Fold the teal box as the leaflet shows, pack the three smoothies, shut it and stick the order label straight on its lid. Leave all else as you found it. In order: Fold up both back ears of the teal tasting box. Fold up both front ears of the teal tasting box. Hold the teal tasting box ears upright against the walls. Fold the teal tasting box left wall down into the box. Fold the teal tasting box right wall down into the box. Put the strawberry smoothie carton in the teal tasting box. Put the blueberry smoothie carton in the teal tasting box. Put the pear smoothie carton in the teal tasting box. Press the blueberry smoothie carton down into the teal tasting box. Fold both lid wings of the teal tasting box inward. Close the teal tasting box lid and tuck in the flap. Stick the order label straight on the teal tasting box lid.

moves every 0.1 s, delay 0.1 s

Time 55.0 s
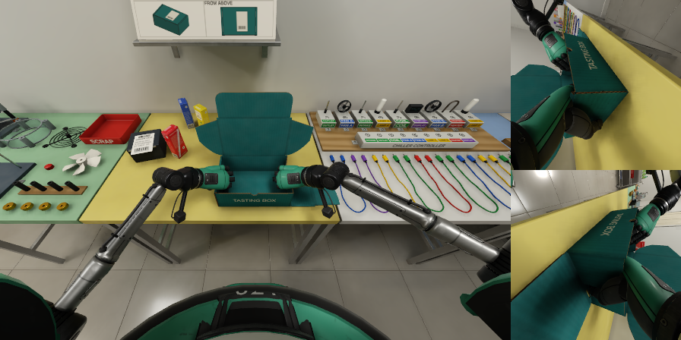C550 R524630347500575566401508491000t514540624i519553626m504550624r488546621l473548609e605577261 L467629343495580560400498496006t513465623i520444623m504443623r487442621l473440610e410597242 E500548

hold
Li500508497
Lt503486495i500504498m500502499
L498515502t500501500i499500500m500499500
Lt500499500i499500500m500499500
L497517502t500498500m500501500
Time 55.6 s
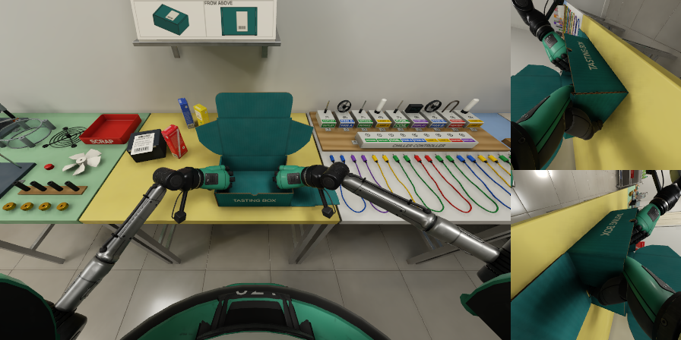C550 R524630347500575566401508491000t514540624i519553626m504550624r488546621l473548609e605577261 L468629343496580560400498496009t512467624i520444623m504443623r487443622l473441609e410598242 E500548

Li501501500m500501500
L496517502t501496499
Lt501495499
Lt502494498i500501499
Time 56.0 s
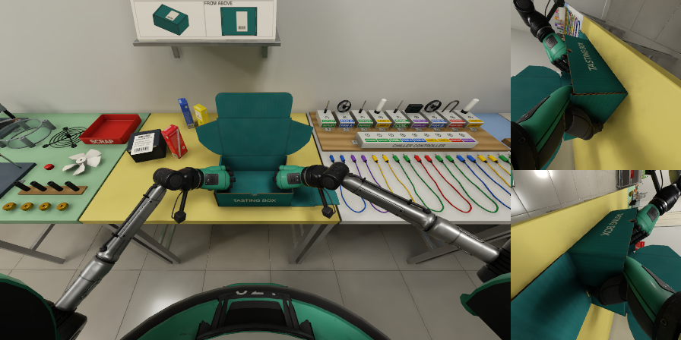C550 R524630347500575566401508491000t514540624i519553626m504550624r488546621l473548609e605577261 L468630343497580560400499497010t511469624i521444623m504443624r487443621l473441609e410597242 E500548

Lt502493498
Lm500499500r500499500l500499500
Lt502492498
hold
Lt503491498
Lt504496500i500493502m500497502r500499500l500499500
Lt504490498i500497501m500499501r500501500l500501500
Lt505482495i500503500m500502500
Lt505477492i500508498m500504498
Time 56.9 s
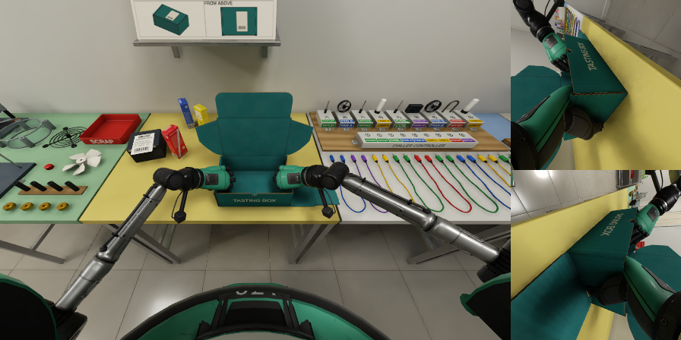C550 R524630347500575566401508491000t514540624i519553626m504550624r488546621l473548609e605577261 L468630343497580560400499497013t512468624i520440624m504441625r487443622l473441610e410597242 E500548

L496516502t504480493i500506498
Lt504481494m500503499r500502500l500501500
Lt504483495i500503499
R499501503500500500500 L499502503500500500500m500502500r501502499
Lr501503499
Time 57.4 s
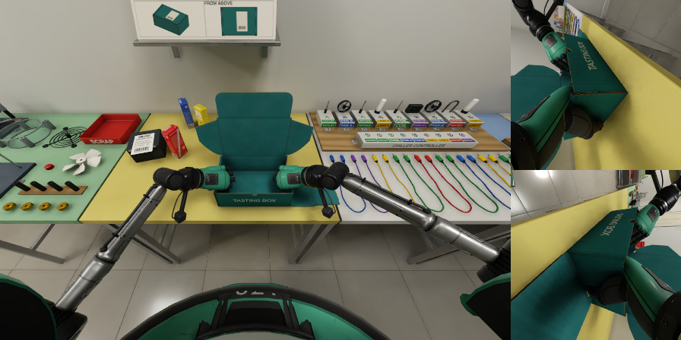C550 R524630347500575566401508491000t514540624i519553626m504550624r488546621l473548609e605577261 L468630343496580560400498496008t513467624i521443623m504443624r487444622l473442610e410598242 E500548

L500502503t504485495
Lt503485495i500503499m500503499r500502499l500502500
hold
Lt502487496i500502500
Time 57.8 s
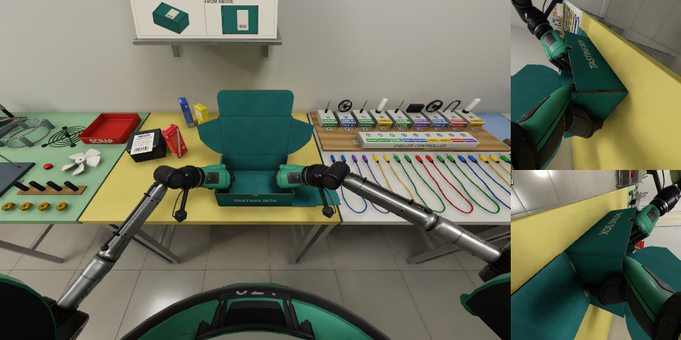C550 R524629347500575566401508491000t515540624i520554626m504551624r488547621l473548609e605577260 L468629343495581559400497495005t514465624i521444623m504444624r488444622l473443610e411597242 E500548

Lt502490497i500499501m500501500r500501500
Lt501492498
R500509498498500500500t503530486 L500503499502503499500t501496499r500501500
R499516496496499499500 L500503498504505501500t500499500i500501499
R499517495496499499500 L499504498504504500500t500500499i500500499m500499499r500499500l500499500
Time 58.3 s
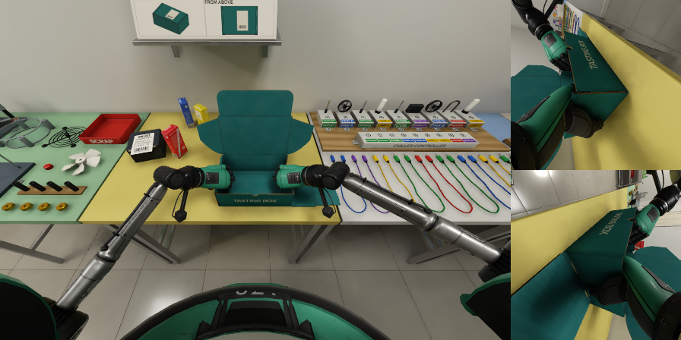C550 R524629347500575566401507491000t515540624i520554626m504551624r488547621l473548609e605577260 L468629343495580559400497496007t514466624i521444624m504444625r488444622l473444609e411597242 E500548

R500517496 L497507499t500497499i500502499m500501499r500501500l500501500
L496508500501501498500m500501500l500501500
L496509500t501495499i500496501m500499501r500499500l499498500
Lt502485496i500499500m500501500r500501500l499499500
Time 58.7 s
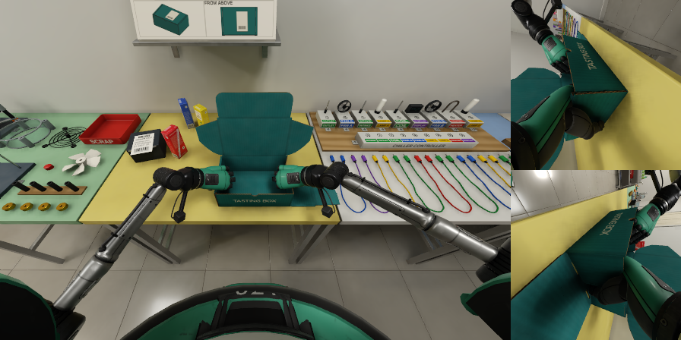C550 R523630347499576565401507491000t514540624i519553626m504550624r488546621l473548609e604577261 L468629343497579561400497499010t514469625i521444624m504444624r488445622l473444610e410597242 E500548

L496509500502502499500t503475491i499506498m501504498
Lt505468486i499512495m501507496r500504498
hold
Lt504469487i500509497m500505498r501504498
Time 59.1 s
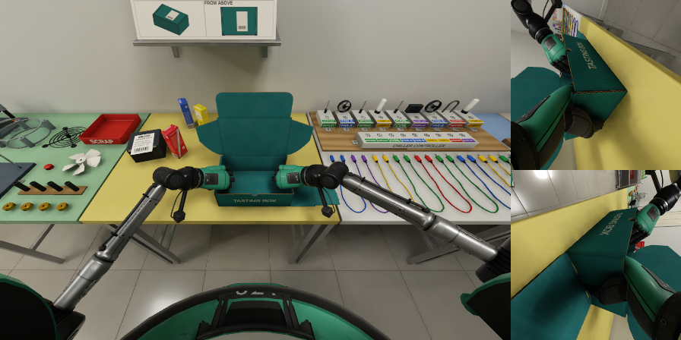C550 R523630347499576565401507491000t514540624i519553626m504550624r488546621l473548609e604577261 L468629343496580560400496498004t514465624i520446623m504445624r487445622l472443610e410597242 E500548

Lt504470486r501503499
hold
Lm500506497
hold
Lt503480492i500506497m500504498r500502499
L498511500502503495500t501495499i500501500m500501500r500501500
L498513500502503494500t500501500i500499500m500499500r500499500l500499500
L497515500i500498500m500498500r500498500l500498500
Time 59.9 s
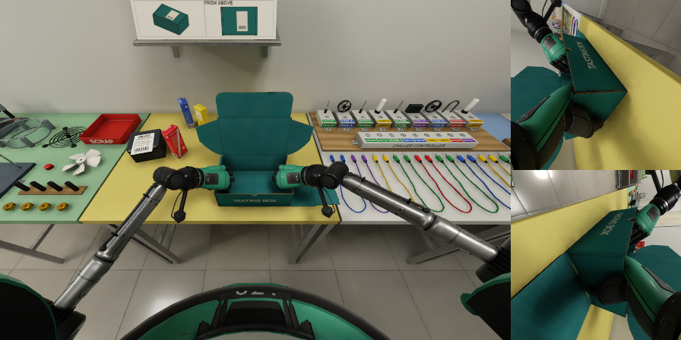C550 R523630347499576565401507491000t514540624i519553626m504550624r488546621l473548609e604577261 L468629343496580560400497497005t514466624i521446623m504446624r488446621l472443609e410597242 E500548

L496516500t501500499i500497500m500497500r500497500l500497500
L496516501
L496516501503503498500t501498499
Li500501500
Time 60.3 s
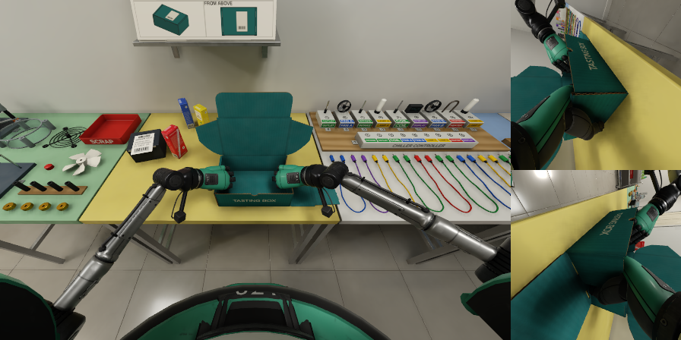C550 R523630347499576565401507491000t514540624i519553626m504551624r488546621l473548609e604577262 L468630343498580560400500497012t513470624i521443623m504443624r488443621l472441609e410597242 E500548

Lt502496499i500502500
Lt502497499i500501500m500498500r500498500l500498500
hold
L496517501l500499500
hold
L496518501
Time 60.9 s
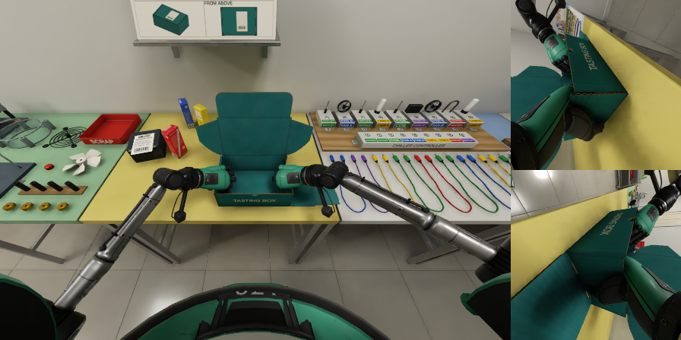C550 R523630347499576566401507491000t514540624i519553626m504550624r488546621l473548609e604577262 L468630343498580560400500497013t513470624i521444623m504441624r488441621l472439610e410597243 E500548

Lt502496499
hold
L495518501t503495499
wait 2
L496510501504503501500t503496499i500499500m500499500r500499500l500499500
L497503500504503503500t502498500i500495502m500498501
L497503501t501495499i500497501m500499500r500503500l500503500
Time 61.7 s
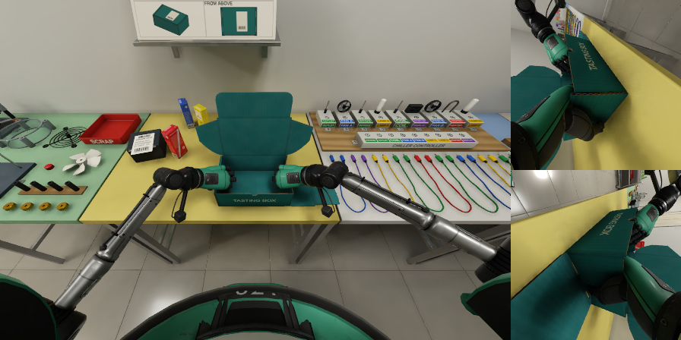C550 R523630348499576566401507491000t514540624i519553626m504551624r488546621l473548609e604577262 L468630343498580559400500497013t514470624i521444623m504440624r488441621l472439610e410597243 E500548

L497506501t501489498i500502500m500502500
L496508501503502498500t501480493i499510496m501505498
Lt502473488i499515494m501507497
L496509501t502473488i499512495
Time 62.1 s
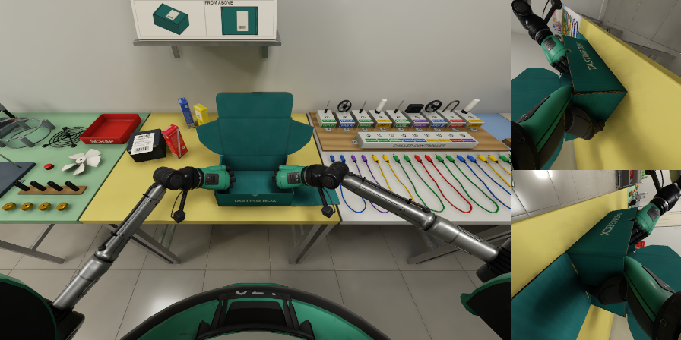C550 R524630347500576565401507491000t514540624i519553626m504550624r488546621l473548609e605577261 L468629343497579561400497499010t516467624i521442624m504442624r488443621l472441610e409597242 E500548

Lt502473488m500504499r500502500l500501500
hold
hold
hold
L497505501503503494500
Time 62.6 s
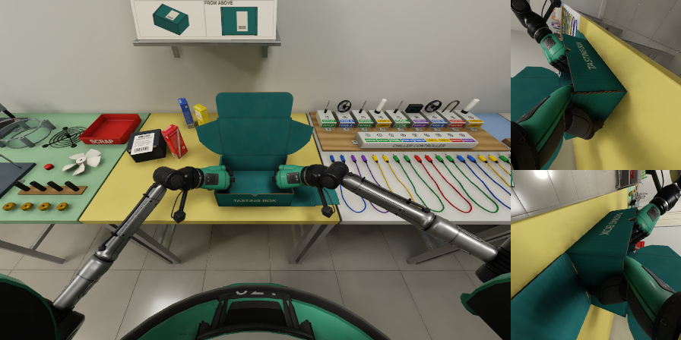C550 R523630347499576565401507491000t514540624i519553626m504550624r488546621l473548609e604577261 L468629343495580560400496498004t516465623i520446623m504445623r488445622l472442610e409597242 E500548

L497501501503503491500
L497500501503503489500i500509497
L496499501503503488500i500508497r500504498
L495498501503503487500
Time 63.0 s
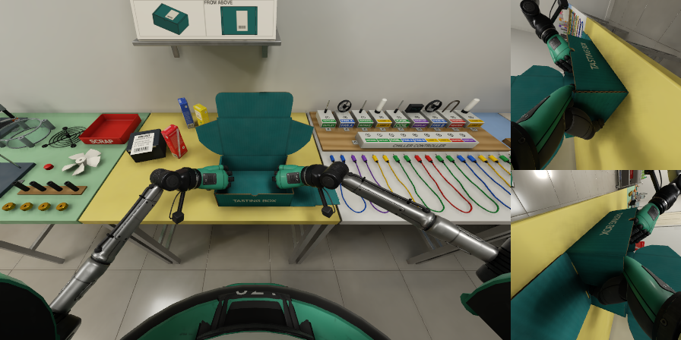C550 R523629347499576565401507491000t514540624i519553626m504550624r488546621l473548609e605577261 L468629343501580560400503497004t516465623i520446623m504445623r488444622l473442610e409597241 E500548

L495498501503504487500
L496498501503504490500t501472488l500502499
Li500506498
Li500505498
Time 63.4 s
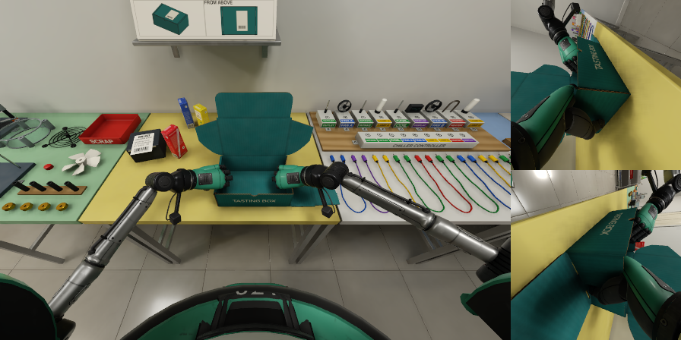C550 R523629347499576565401507491000t514540624i519553626m504550624r488546621l473548609e604577261 L467628343509579560401513497005t517467624i520447623m504445623r487444622l473442610e408596239 E500548

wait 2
L498503501503503502500t499478491i500502499m500501499r501504499
L499506501503503507500t498482493i500499500m500500499r501503499l500502500
L499509501503503509500t498486495i501498501m500499500l500501500
L500511501503502507500t498491497i500499500r500502499
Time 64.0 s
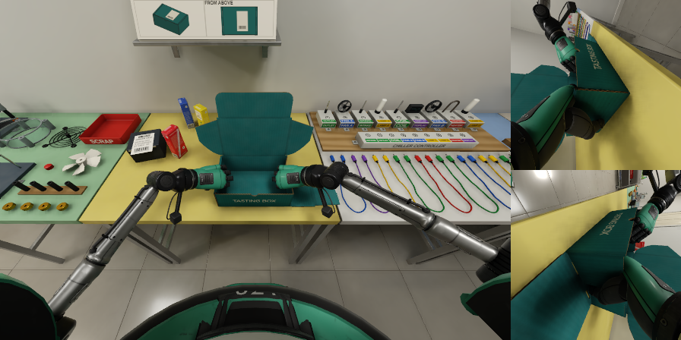C550 R523630347499576565401507491000t514540624i519553626m504550624r488546621l473548609e605577261 L467628343505580560400508498005t516466623i520446624m504444623r488444622l473442609e408596240 E500548

L501513501t500498500i500501500m500501500r500501500
L501515501t501502501m500501500r500499500l500499500
L500517501t501502500i500501499m500499500l500498500
L499518502m500499500
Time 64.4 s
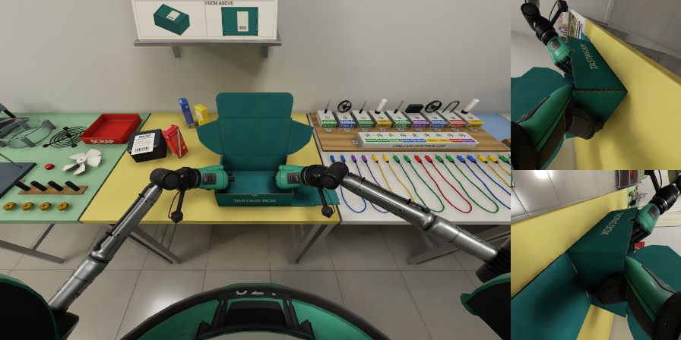C550 R524630347500576565401507491000t514540624i519553626m504550624r488546621l473548609e605577262 L468629343501579561400502499007t516467624i521445624m504444623r488444622l473443609e408596242 E500548

R501516497 L499520502r500499500
L499520502e505504492
hold
hold
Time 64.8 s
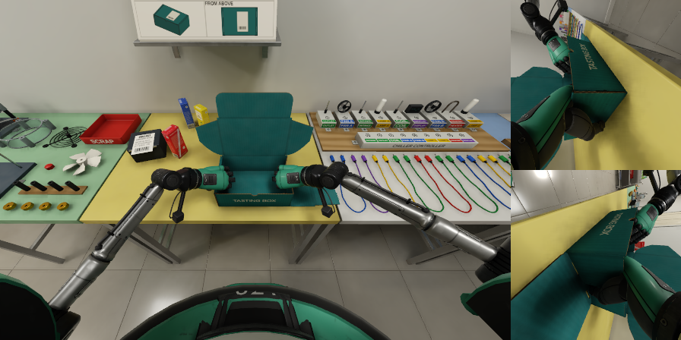C550 R523630347499576565401507491000t514540624i519553626m504551624r488546621l473548609e605577262 L468630343502580560400502499010t516469624i521445623m504443623r488442622l473441609e409596243 E500548

L497519502t501497500
hold
Lt502496499
R501513498t504527488i501482492m500495498r500498499 L497513502
R500507499498500500500t504524489i501483493m500496498 L497504502
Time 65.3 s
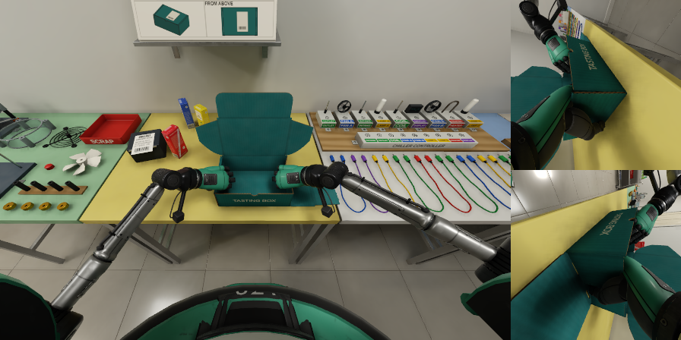C550 R523630347499576565401507491000t514540624i519554626m504551624r488546621l473548609e604577262 L468630343501580559400502499010t516469624i521445623m504443623r488442622l473441609e409597243 E500548

R500503500499500500500t502513496i502490497m500498499r500499500 L498499502t499499500i500494502m500496502
Rt501500500i501500500m500499500r501500500 L498499501t499495499i500496501m500498501r500502500l500501500
Rt498499500i498501500m500501500r500501500l500501500 Lt499489497i500501500m500500501
Rt499499499i499503500m500502499r500502500l500502500 Lt500483495i500506498m500503499l500501500
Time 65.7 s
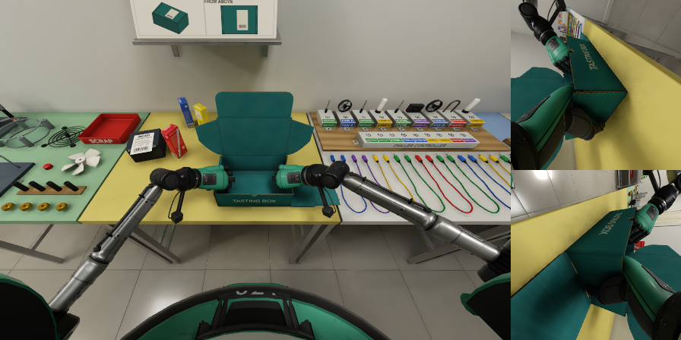C550 R524629346500576565401507491000t515538625i519554627m504551624r488547621l473548609e605577260 L468629342501579561400501499012t516468624i521441624m504441625r488443622l473441609e408596241 E500548

R500504500t499499500i499503500m500503500r500503500l500503500 Lm500503499
Rt500498500i499504500m500503500r500503500l500504500 Lt500484495i500504499m500503499r500501499l500501500
Rt500492500i500513500m500509501r500513501l499513501
Rt500489500i501511499m500510501r500511500l499512500 Ll500501500
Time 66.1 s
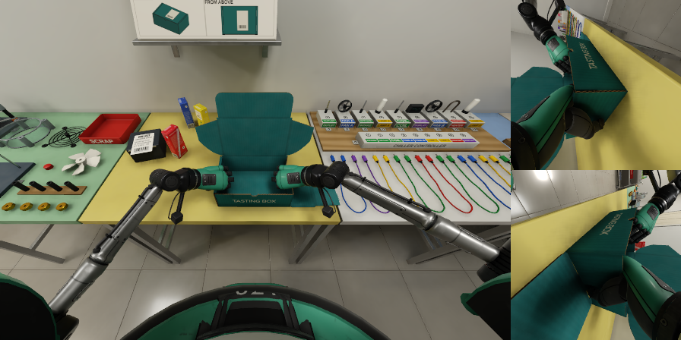C550 R524630346500577564401507491003t515536625i518555626m504554624r488550621l474551609e605577261 L467629342500579562400501499006t516466624i521445623m504444624r488444622l473442609e408596240 E500548

Ri501514499l499511500 Lr500501500
Rt500498500i502510499r500506500l500506499 Lt500486495
Rt500502500i502508500l500504500 Li500502499
Ri503506501
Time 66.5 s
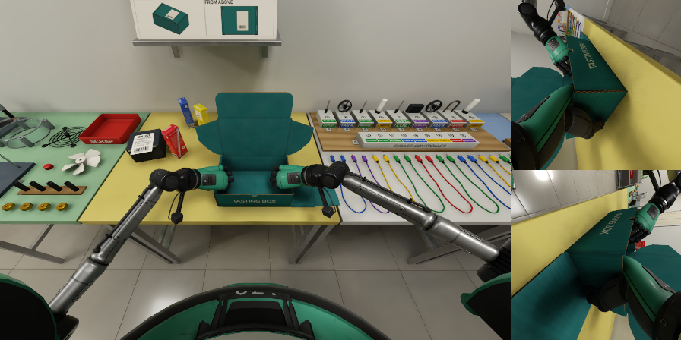C550 R524630346500577564401507491024t515527625i519567623m504564625r488563622l473565609e605577261 L467629342500579562400501499006t517466624i521445624m504444624r488444622l473443609e408596240 E500548

Ri502502502m500501500 Lt500487496r500502499
Ri501501502l500501500
Ri500500502
Ri500499501
Rt501503499i501502500r499498500l500498500
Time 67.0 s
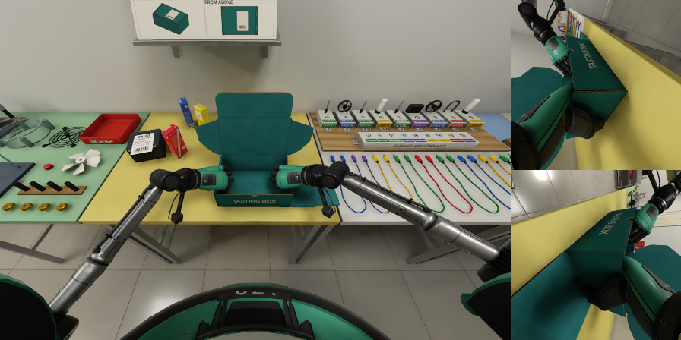C550 R523629346499576565401507491022t515529625i520566625m504565625r488564622l473567609e605577261 L467629342500579562400501499006t516466624i521445623m504444624r487445622l473443609e408596240 E500548

Rt501507498i501501500m500499500r499497500l500497500 Lm500499500
R502501498t501508498i501500500 Lt500488496i500501500r500501500
R504494494498501500500t501507498
R506480491494502501500t500504499r501500500 Lm500501500
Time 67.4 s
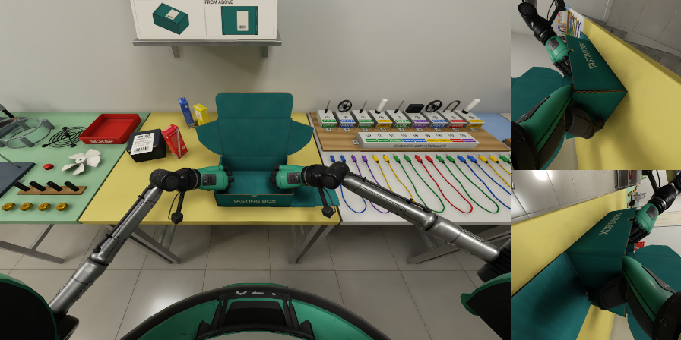C550 R524629346499576565401507491016t515534623i520566624m504564625r487562622l473564609e605577260 L468629342500579562400501499006t516466624i521445624m504444624r487445622l473443609e408596240 E500548

R508461488489503503500t500498501m500501500r500502500l499502500 Lt500487496i499504499m500502500r501503499l500501500
R509450489483503504500t499490502i500502501m500504500r500506500l499506500 L497501501
R509448491478502506500t499488502i500503501m500505500r500507500l500507500 L493501501l500502500
R509456497477502509500i500503500r500506500 L487502501t500488496m500502499
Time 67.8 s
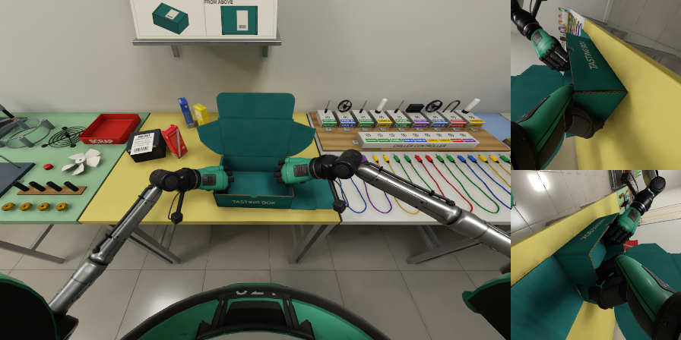C550 R526619342499582557400504493015t516536623i521565625m504564625r487563622l473565609e610570260 L468629342501579562400501500006t516465624i521445624m504444624r487444622l473443609e408596240 E500548

R513472502481503511500i500502500 L479502501t499490497
R517487505485504512500m500501500l500501500 L474502500t499491497
R522495506487504512500 L473502500i500504499m500501500r500501500
R531502504490503511500 L476503500t499492498
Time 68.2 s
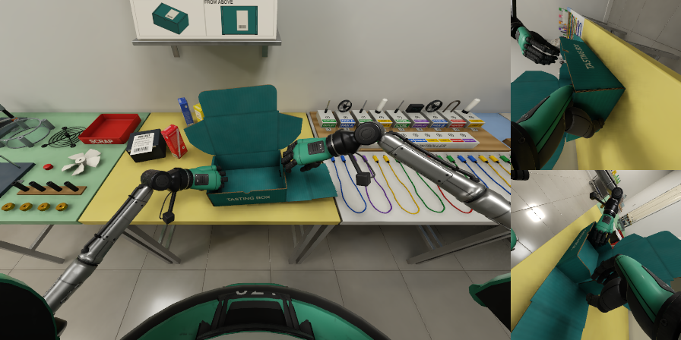C550 R531605340488595530401488498029t515525624i521569625m504569625r487570622l473571609e611566262 L461629342501579562400502500005t517464624i520444624m504444624r488445622l473445609e404594239 E500548

R545513500492501509500 L482503501e495498495
R551526496494499507500 L488505501500500501500t499493498i500503499e499500497
R548538495495499504500 L493506500500500502500t498494498i500502499
R533542496497499502500 L495508500501500503500t498496498i500502499m500501500
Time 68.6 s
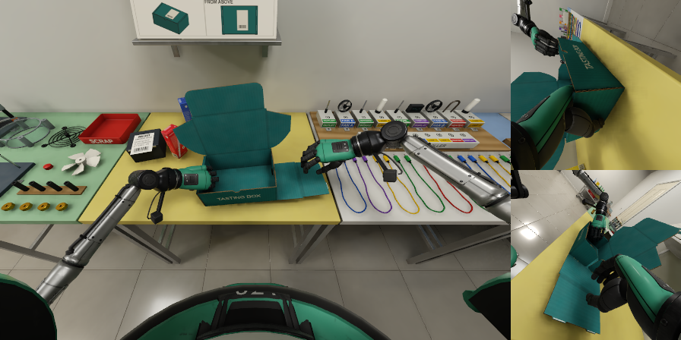C550 R547609340475595519403475502030t515525624i521569625m504569625r487570622l473572609e614565257 L454629342501579562400502500005t517464624i520443625m504444624r488445622l473445609e402593237 E500548

R515539498 L497509500501500503500t498497499i500502499m501500500
R502529499 L498510500501500503500t499497499i500504499m500500499
R498520500 L498510501501501503500t499495498i500506498m500501499
R498511500 L498510500501501502500t500492498i500504499r500502499
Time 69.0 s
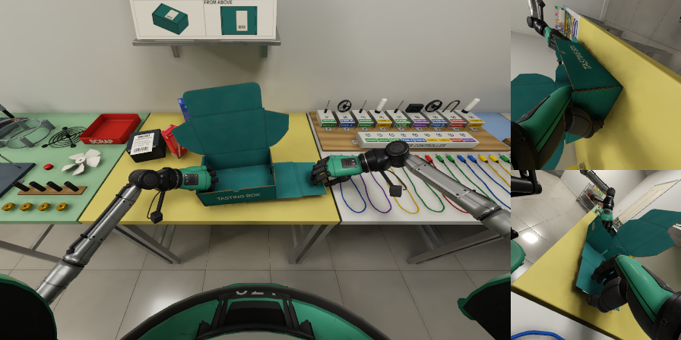C550 R555624339473595517404472501030t514525625i521569625m504569625r487570622l473572609e612569255 L454629343498579562400498499006t516464624i520442625m505443624r488446622l473445609e401592238 E500548

R499505501t501500500
Lt500490497i500505499m500502500
hold
hold
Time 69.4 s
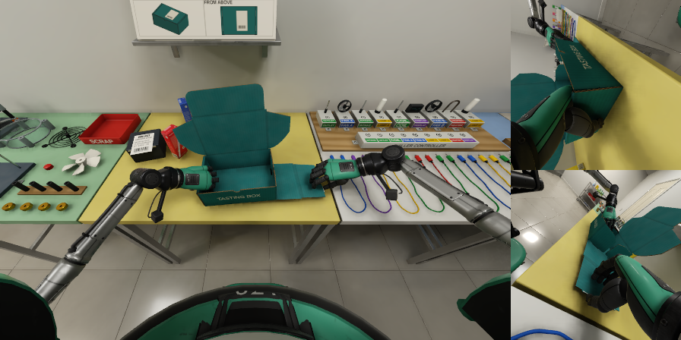C550 R555627339473595517404473501031t515524625i521569625m504569625r487570622l473572609e612571256 L454629343497579561400496500005t516463624i520443625m504444624r488446622l473445609e401592239 E500548

Lt500493498i500504499
Lt500494499i500503499m500501500
R498500502 Lt500495499
Rt500501499 Lt500496499i500502499r500501500
R498500502 Lt500498499m500501500
Lt500499499i500501500m500499500
Rt500502500
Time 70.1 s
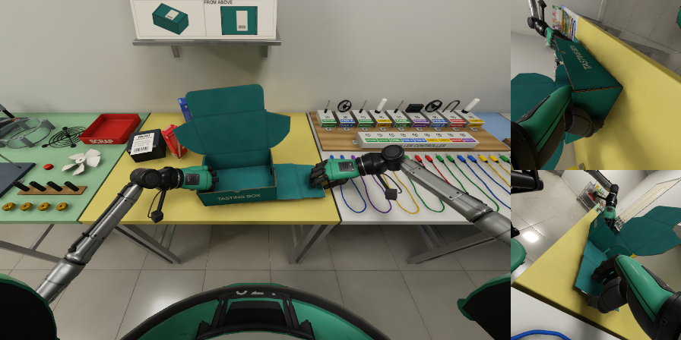C550 R555627339473595517404473501031t515523624i521569625m504569625r487570622l473572609e612571256 L454629343497579561400497500006t516464624i520442625m504443625r487446622l473445609e401592239 E500548

Lm500500499
R500500501 Lt500495499i500503499m500502500
R503499501 L497510501502500502500t500493499i500504499m500502500r500502499
R507498502 L498510501502500504500t500493498
R506498507500498500500 L498510501502500505500m500502499l500501500
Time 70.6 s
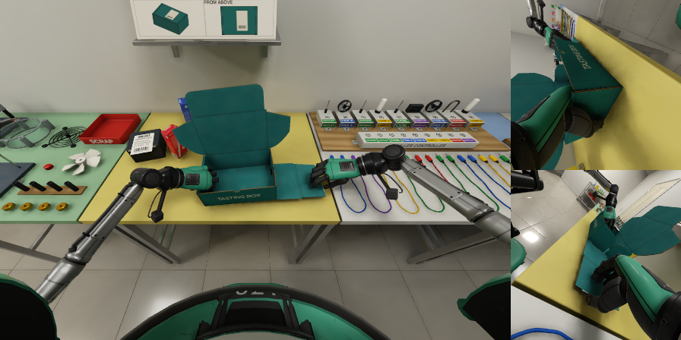C550 R556626339473595517404473501030t515525624i521569625m504569625r487570622l473572609e612571256 L454629343496579561400495499006t515463624i521442625m504443625r487446622l473445609e402592239 E500548

R503498512500496500500t499500500 L498509501502501505500t500496499
R499498515500495500500 L498509501502501505500t500498500i500503499m500501500r500501500
R498498515499495500500t500499500 L498510501502500505500i500502499
R496500515499496500500 Lt500499500
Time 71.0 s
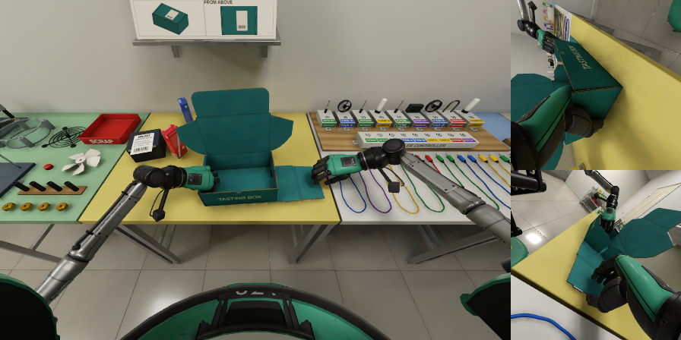C550 R557625343472595516404472496029t515525624i521569625m504569625r487570622l473572609e609571259 L454629343491579561401489500006t515464624i521442626m504443625r487446622l473446609e402592240 E500548

R495502515
R496502511 Lt500499500i500501500
hold
R499500502 Lt500500499
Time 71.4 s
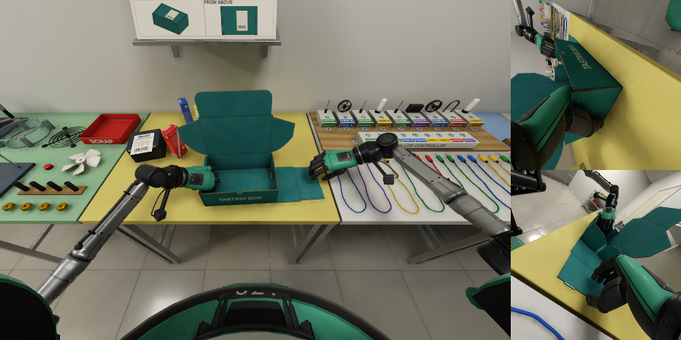C550 R556626347471595514404472494030t515524624i521569625m504569625r487570622l473572609e605573266 L454629343490579560401487500007t515465624i521442625m504443625r487446622l473446609e402593241 E500548

Lm500500499
hold
R498502501 Lt500499500
R498505502 Lt500495499i500503499m500501500r501502499
R498507502 Lt501492498i500505498m500502499
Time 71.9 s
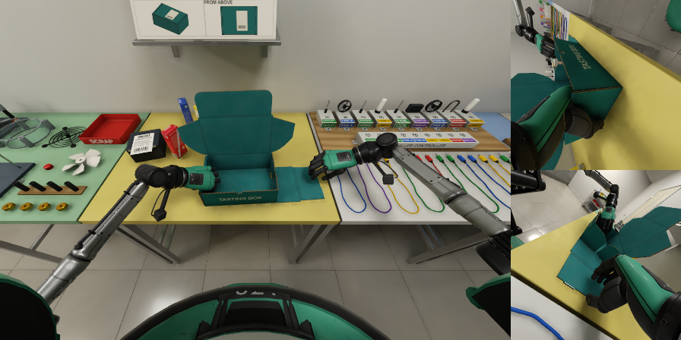C550 R556626348472595514404472494030t515524624i521569625m504569625r487570622l473572609e605573266 L454630343490579560401487500008t515465624i521442626m504443625r487446622l473446609e402593241 E500548

R497507501
R496506501 Li500504499m500502500
R495505500 Lt500494499
R494503500 Lt500495499r500501500
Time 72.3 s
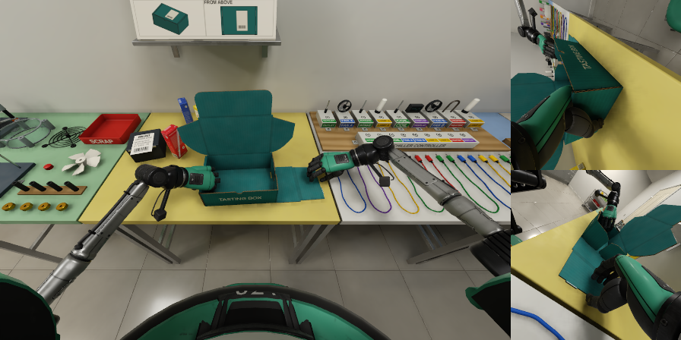C550 R555629348472595514404472494030t515524624i521569625m504569625r487570622l473572609e604574266 L454630343490579560401487500006t515464624i521442625m504444625r488446622l473446609e402593241 E500548

R493503500 Li500503499
R491502501 Lt500497499i500502499m500501499
R491502501 Lt500498499
R491502500500500500500 Lt500499500i500502500m501500500
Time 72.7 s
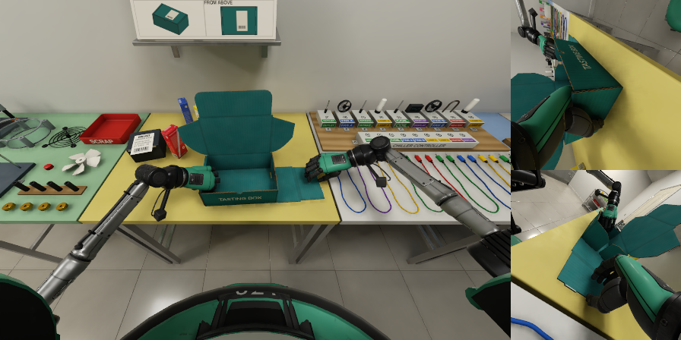C550 R553629348472595514404472494030t515524624i521569625m504569625r487570622l473572609e603575266 L454630343490579560401487500006t515464624i521442625m504444625r488446622l473446609e402593241 E500548

R493502500 Li500501500
Rt501504500
R496502501t501506500 L496509501
Rt501507500 Lt500499500m499500500
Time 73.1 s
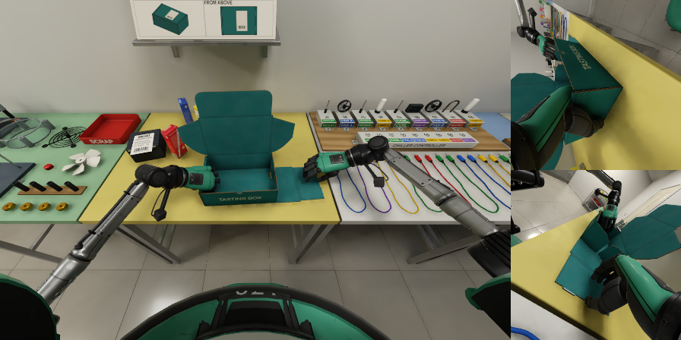C550 R551629348472595515404473494035t514519625i521569625m504569625r487570622l473572609e603575266 L454629343490579560401487500007t515465625i521442626m505443625r488446622l473446609e402593241 E500548

Rt501508500
Rt501509499
Rt501510499
hold
Rt502511498 Lt500500499
R495500500t502511498
R495498500t502511498
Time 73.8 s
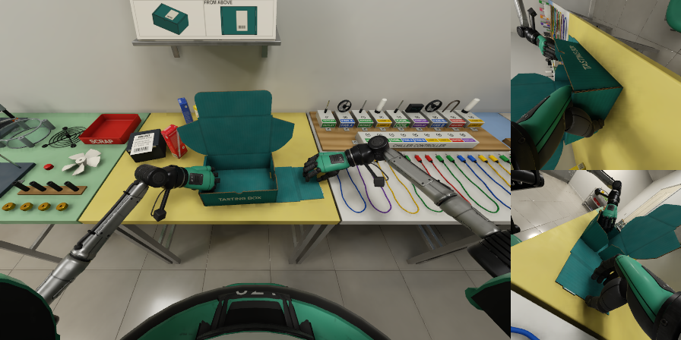C550 R551629348473595515404473494033t514521625i521569625m504569625r487570622l473572609e603575266 L454630343490579560401487500008t515466624i521442625m504443625r488447622l473446609e402593241 E500548

R495492501t502511498 Lt500498500
R495486501 Lm500499500r500495500l500494500
R493481501500500503500t502511498 Lt500496500l500495500
R493483500 Li500499500l500495500
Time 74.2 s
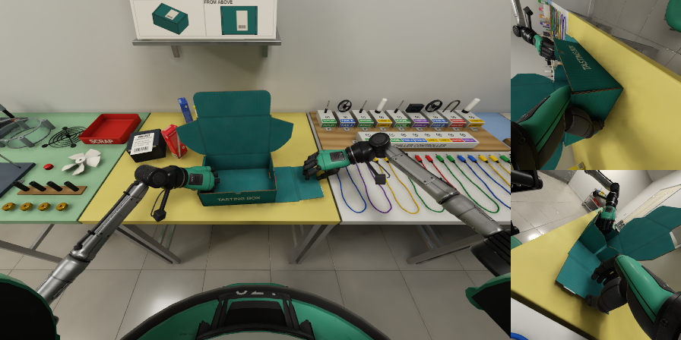C550 R550625348472595515404473494032t515522625i521569625m504569625r487570622l473572609e604574266 L454630343489579560401487499009t515467625i521443625m504443625r488445622l473443609e402593241 E500548

R494490500499499503500t502512497 Lt500495499r500498500
hold
Rt502512497 Lt500494499
R499500501500500500500 L499501501500500500500
